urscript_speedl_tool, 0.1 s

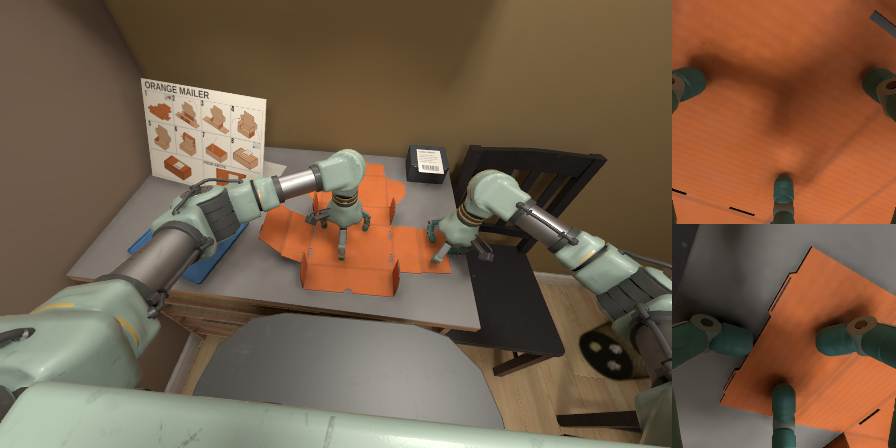R 281 611 383, -15 99 2, -98 -15 9, 47, tips 0 -31 132, 27 16 133, -28 16 132. L 21 598 426, 1 100 0, -82 1 57, 117, tips 0 67 146, 58 -33 146, -57 -33 146. Base. Head 5 52. Camera 614, 0 79 62, 100 0 0

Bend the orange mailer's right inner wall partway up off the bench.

speedl(in_tool([-0.001, 0.011, 0.000, -0.05, -0.01, -0.04]), a=5) # right
rq_move(168) # right
set_thumb([0.000, 0.000, 0.000]) # right
set_index([0.000, 0.000, 0.000]) # right
set_middle([0.000, 0.000, 0.000]) # right
speedl(in_tool([0.000, 0.000, 0.000, 0.00, 0.00, 0.00]), a=5) # left
rq_move(45) # left
set_thumb([0.000, 0.000, 0.000]) # left
set_index([0.000, 0.000, 0.000]) # left
set_middle([0.000, 0.000, 0.000]) # left
set_base([0.000, 0.000, 0.00])
set_head([0.00, 0.00])
